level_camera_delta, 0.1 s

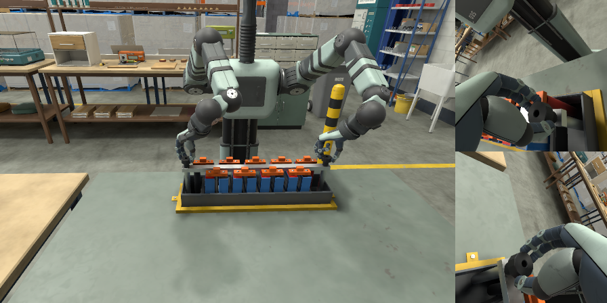R -123 409 717, -1 100 -1, -67 0 74, 24, tips 6 22 103, 22 59 105, 5 58 105, -9 36 47. L 331 411 741, 0 100 -1, 68 -1 -74, 26, tips 16 -19 105, 20 -58 105, 4 -57 105, -9 -36 47. Base. Camera 572, 1 47 88, 100 -2 0

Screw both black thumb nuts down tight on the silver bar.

R501499500500500500502t501498500i500500500m500501499r500500500 L501500501500500499502t500502500i500498500m500499500r500500500 B500500500
